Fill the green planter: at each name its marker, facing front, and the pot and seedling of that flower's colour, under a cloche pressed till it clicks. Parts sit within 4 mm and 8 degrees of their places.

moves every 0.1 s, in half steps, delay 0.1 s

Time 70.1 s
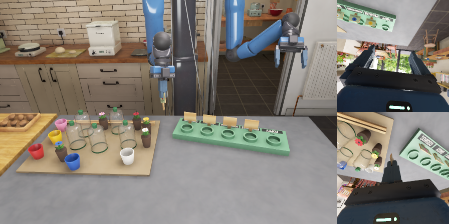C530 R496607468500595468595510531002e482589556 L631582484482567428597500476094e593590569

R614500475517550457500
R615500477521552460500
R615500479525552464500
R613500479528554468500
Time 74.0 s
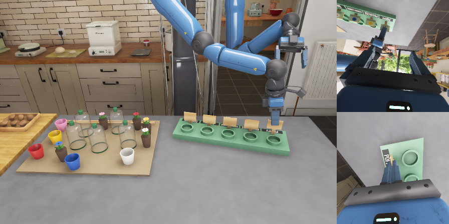C530 R607629444517599496471501404002e538558498 L631583484482567428597500476094e593590569

R500514502
R500510502
R500506500
R500504500
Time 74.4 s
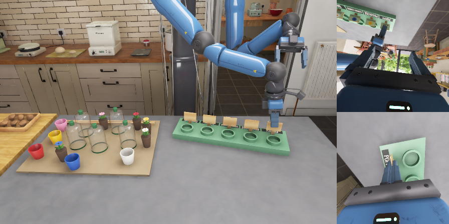C530 R607632444517599496471501404002e538557497 L631583484482567428597500476094e593590569

hold
hold
hold
hold
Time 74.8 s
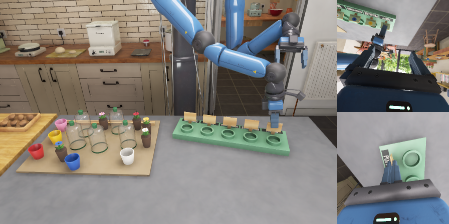C530 R607633444517599496471501404002e538557497 L631583484482567428597500476094e593590569

hold
hold
hold
hold
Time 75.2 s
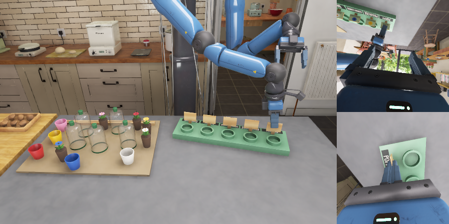C530 R607633444517599496471501404002e538557497 L631583484482567428597500476094e593590569

hold
hold
hold
hold
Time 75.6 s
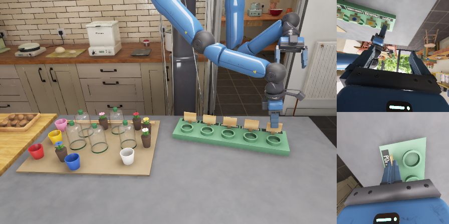C530 R607633444517599496471501404002e538557497 L631583484482567428597500476094e593590569

hold
hold
hold
R498500500500500500521
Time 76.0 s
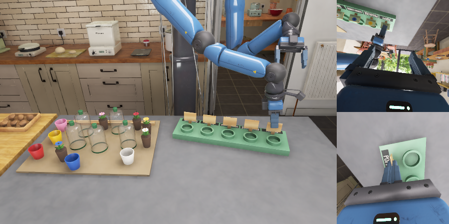C530 R607633444517599496471501404002e538557497 L631583484482567428597500476094e593590569

hold
hold
hold
hold
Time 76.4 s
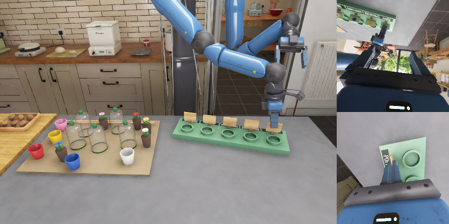C530 R607633444517599496471501404002e538557497 L631582484482567428597500476094e593590569

hold
hold
hold
hold
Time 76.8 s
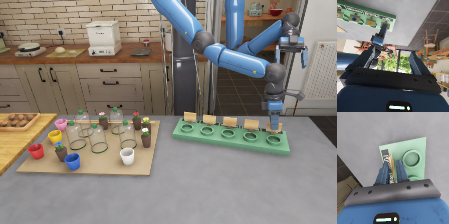C530 R607633444517599496471501404023e538557497 L631583484482567428597500476094e593590569

hold
R500498502
R500492502
R500484500
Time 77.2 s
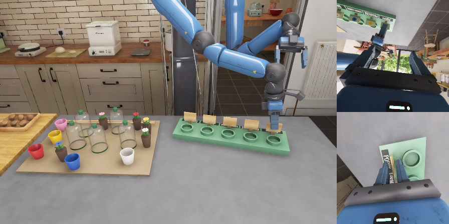C530 R607633444517599496471501404023e538557497 L631583484482567428597500476094e593590569

R498466498
R492452501
R480442500502496502500
R464440497502494504500
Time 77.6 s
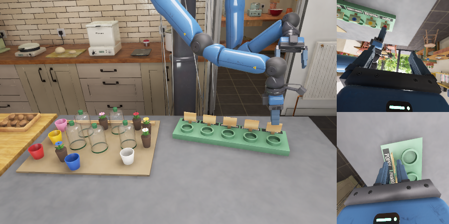C530 R607626444517598496471501404023e536560499 L631583484482567428597500476094e593590569

R441448495500490504500
R421464496502486506500
R405478494503482508500
R397488492501480510500
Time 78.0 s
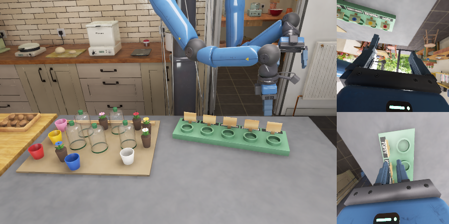C530 R595615444514599498478502402023e529566500 L631583484482567428597500476094e593590569

R393496492499480508500
R393498492496480506500
R393500490492480505500
R393500488488480503540
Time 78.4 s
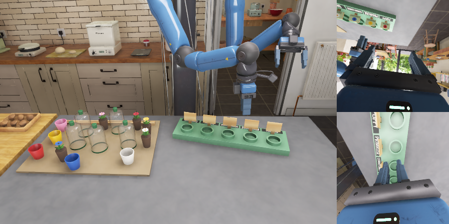C530 R572613442509600499493499400023e517574503 L631583484482567428597500476094e593590569

R393500488486482503540
R393498486484482505540
R395498486485482509540
R393498488487482511528
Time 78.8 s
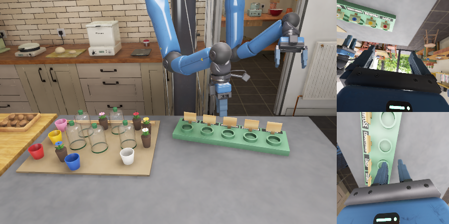C530 R548613439508599490507489401037e505581510 L631582484482567428597500476094e593590569

R393498488491482515500
R393498488493482517500
R393498490493484517500
R391498491493484517500
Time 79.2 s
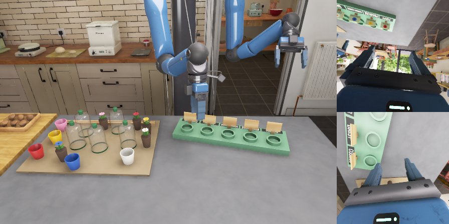C530 R524612437500598482522483404065e496585515 L631582484482567428597500476094e593590569

R391498489495482518500
R393498488495482518500
R393498490497484518500
R391496491497484518500
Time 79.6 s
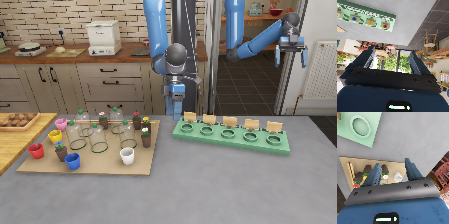C530 R500612434491597478537483409065e490587519 L631582484482567428597500476094e593590569

R393496490497482518500
R393498490499482516500
R393496488499484516500
R393496488499484516500
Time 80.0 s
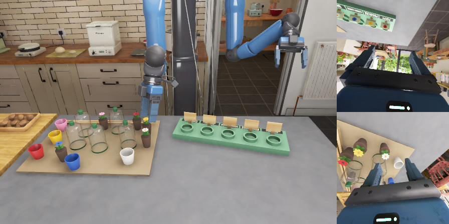C530 R476611432482595475551487415065e485587521 L631583484482567428597500476094e593590569

R395496490501482514500
R393498490501480512500
R393498490499482512500
R395496490499482512500
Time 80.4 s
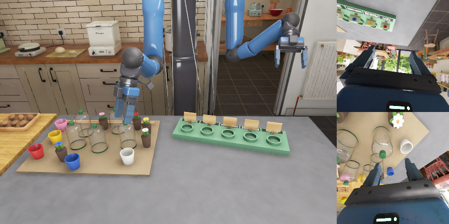C530 R452611430476593472563493423065e480587519 L631583484482567428597500476094e593590569

R395496488499482510500
R395496488499482508500
R397498488499480508500
R397500490499480508500
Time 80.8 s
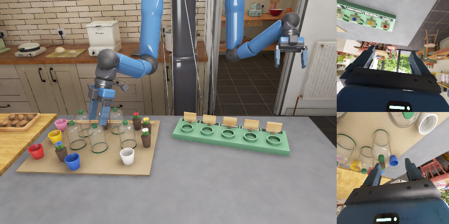C530 R429610428474591468574497432065e473585516 L631582484482567428597500476094e593590569

R397504490498482506500
R399510490496482504500
R399518490496480504500
R401524490496482504500
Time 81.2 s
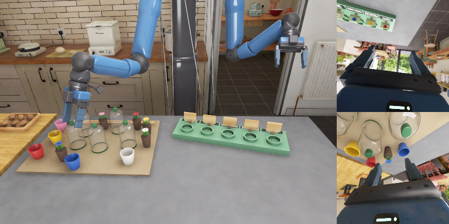C530 R406611425475589463583500444065e463582511 L631582484482567428597500476094e593590569

R403530490496482504500
R407534489496482502500
R413540491496484502500
R419542492496484502500
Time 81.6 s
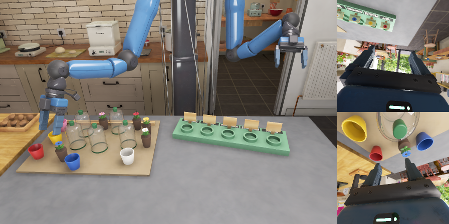C530 R384618423479588457590501457065e451575507 L631582484482567428597500476094e593590569

R435538493498488500500
R454530496498492500500
R478516498498494500500
R494504498
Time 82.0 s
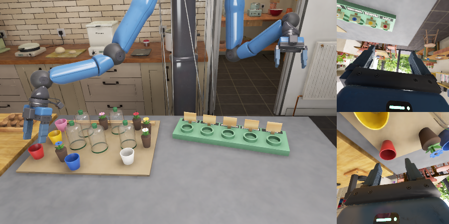C530 R369626422483587454594500466065e439566502 L630582484482567428597500476094e593590569

hold
hold
hold
hold
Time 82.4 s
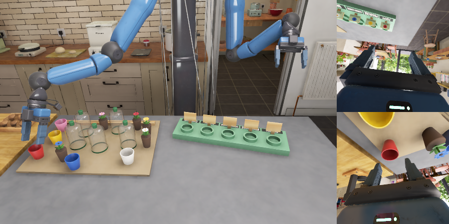C530 R368627422483587453594500467065e438565502 L631583484482567428597500476094e593590569

R494504500
R490508499
R494504498500498500500
R498500500
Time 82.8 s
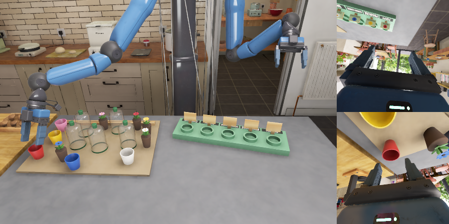C530 R367628422483587453594500467065e437564501 L631582484482567428597500476094e593590569

hold
hold
hold
R500508500
R498520500
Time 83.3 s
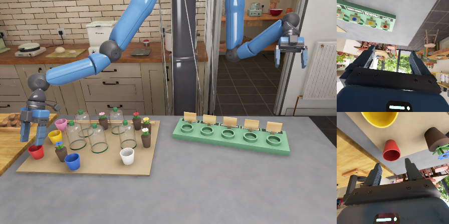C530 R367628422483587453595500468065e436563501 L631582484482567428597500476094e593590569

R498528498
R498532500
R500528500
R500522500500500500481
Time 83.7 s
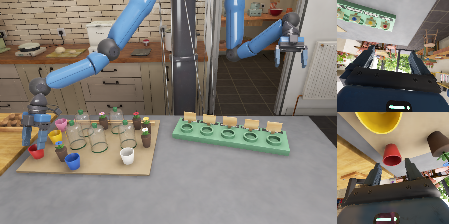C530 R367634421484587453595500468065e435561499 L631582484482567428597500476094e593590569

R500514500
R500506500
hold
hold
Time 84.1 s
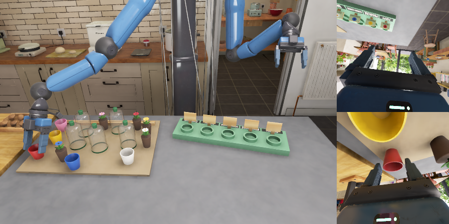C530 R367637421484587453595500468065e433559498 L631582484482567428597500476094e593590569

hold
hold
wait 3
R502494500
R506486502
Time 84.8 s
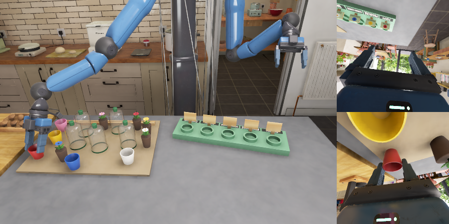C530 R367637421484587453595500468049e433559498 L631582484482567428597500476094e593590569

R514468501
R524454500
R538438501500498500500
R552426502500496500500
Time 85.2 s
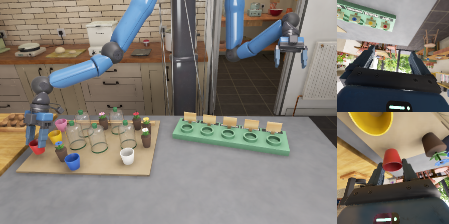C530 R371630421484587453595500468049e438565501 L631582484482567428597500476094e593590569

R564426503500496500500
R574430502500494498500
R582442501500494498500
R592452501500494500500
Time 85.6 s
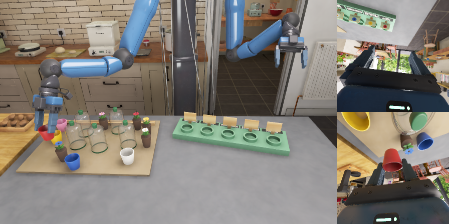C530 R386614422485587452596500471049e448574506 L631582484482567428597500476094e593590569

R598462502500494500500
R602468502500492500500
R604476502500492500500
R606480502500492498500
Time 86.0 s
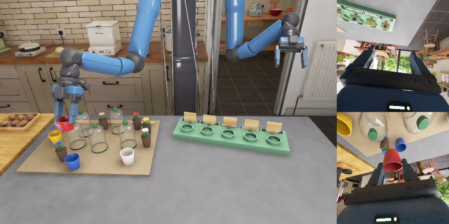C530 R407606423487587452597501476049e459580511 L631583484482567428597500476094e593590569

R607486504500492498500
R607492504500492498500
R606498502500492500500
R606504502500494500500
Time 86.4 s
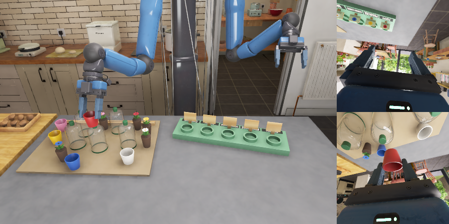C530 R431603424490587451598500481049e470585516 L631582484482567428597500476094e593590569

R609510503500494498500
R607512504500492498500
R606512502500492500500
R607514504500492500500
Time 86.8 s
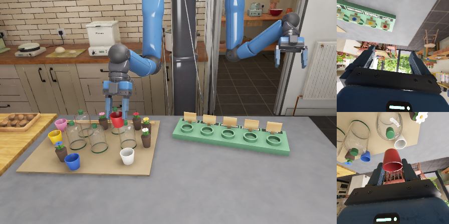C530 R455605424493587451599500486049e478587522 L631583484482567428597500476094e593590569

R607516504500492498500
R607514504500492498500
R607514504500494500500
R607514504500494500500
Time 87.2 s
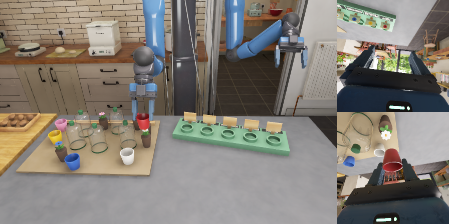C530 R479609425495587451600500491049e484589527 L631582484482567428597500476094e593590569

R607514504500492498500
R605514504500492498500
R607516504500492500500
R607514504500492500500
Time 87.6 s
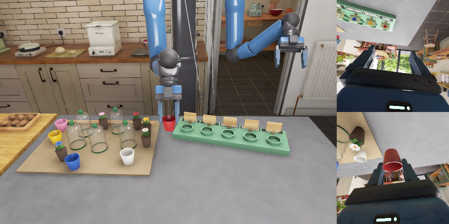C530 R502612426498587450600500496049e487589528 L631582484482567428597500476094e593590569

R607514504500492498500
R607514504500492498500
R605514504500494500500
R607512504500494500500
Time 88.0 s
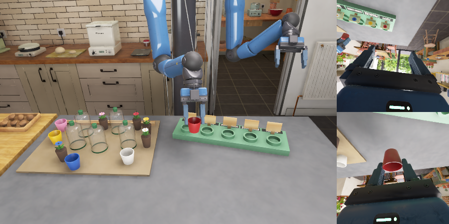C530 R526615426501587450600500502049e492588526 L631583484482567428597500476094e593590569

R607514506500492498500
R607514506500492498500
R607512504500492500500
R605512504500492500500
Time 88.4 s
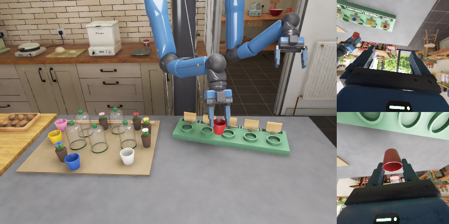C530 R550619427503587450600500507049e501586520 L631582484482567428597500476094e593590569

R605514504500492498500
R607514504500494498500
R607514504500494500500
R605512506500492500500
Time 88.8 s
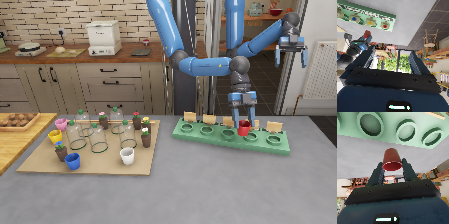C530 R574622428505587450599500512049e512581514 L631582484482567428597500476094e593590569

R601512504500492498500
R597512504500492498500
R581510504
R560506503500496500500
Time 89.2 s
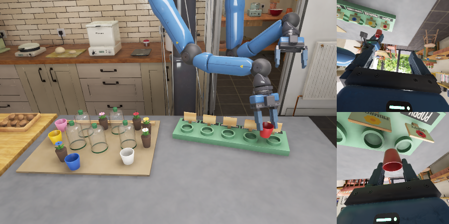C530 R596625429508586450599500517049e527572509 L631583484482567428597500476094e593590569

R538504501
R520502500
R506500502
hold
